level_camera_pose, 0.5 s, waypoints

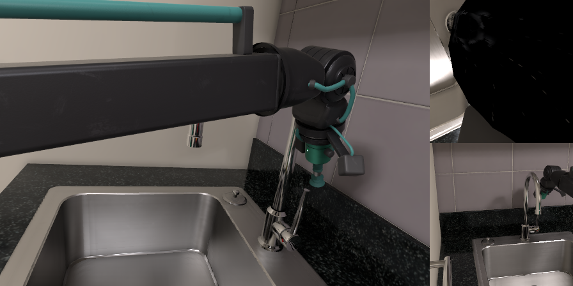R 201 161 434, 31 90 30, 88 -39 28, 40. Camera 1243, 4 26 96, 99 -15 0
R550540359531590530588461528040

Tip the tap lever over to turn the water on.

R549547358531590530588461528040
